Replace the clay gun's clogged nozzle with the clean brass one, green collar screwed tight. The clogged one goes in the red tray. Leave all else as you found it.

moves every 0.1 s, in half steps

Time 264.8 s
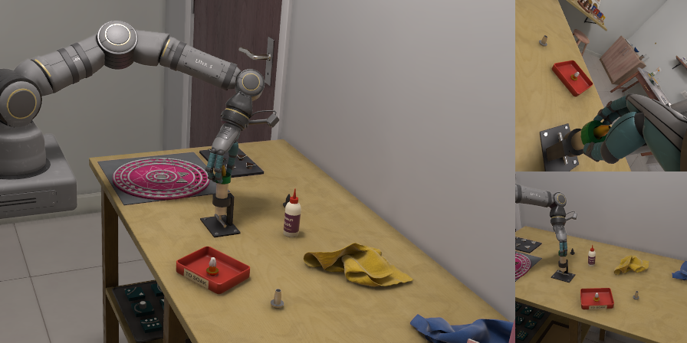C523 R496671639501600500445500416030t512517604i520560605m504560605e432606663

R501498502501496502500t501507499i500496499m500497499
R501498502501494502500t500499500i500501500m500501500
R501498502501486502500t500499500m500501500
R501500502498474501500t500498500i500501500m500501500
R501500502500450500500t500498500i500502500m500502500
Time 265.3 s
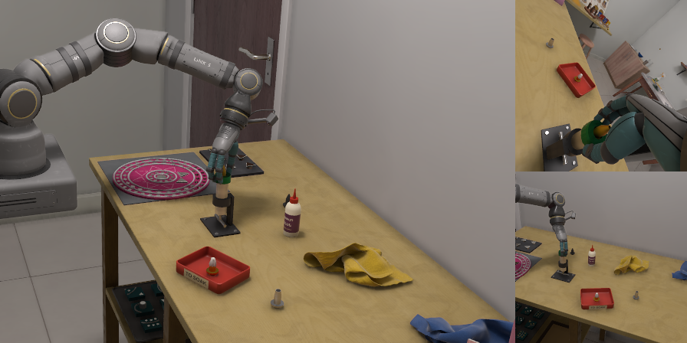C523 R496671639500600500453500412034t512515604i520562605m504562605e430605664

R501500502500424500500t500496500i500504500m500504500
R500498500500400500500t501495500i500506500m501507500
R500498500500382500500
R498498501498370501500m501502500
R498500501498366501500
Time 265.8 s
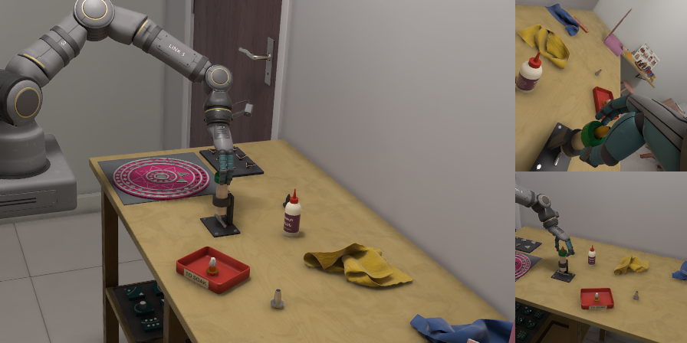C523 R496670639500600500526501403045t512510604i520568605m505569605e417592669

R498502501500364500500
R500502500500364500500
R500502500502372499500
R500502500501382498500
R501500502501394498500
